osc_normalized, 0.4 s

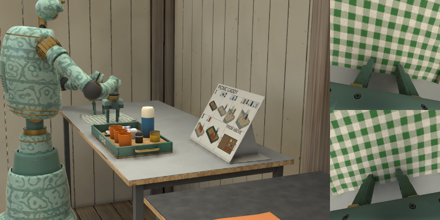R 401 -169 14, 0 12 -99, 100 5 0, 44. L 391 69 15, 0 -14 -99, -100 -4 1, 44. Base. Camera -321 -2605 556, 39 90 -19, 92 -39 0

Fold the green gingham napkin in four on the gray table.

[-0.002, 0.000, -0.003, 0.000, 0.000, 0.000, 0.29, 0.001, 0.000, -0.006, 0.000, -0.005, -0.014, 0.28, 0.000, 0.000, 0.000]
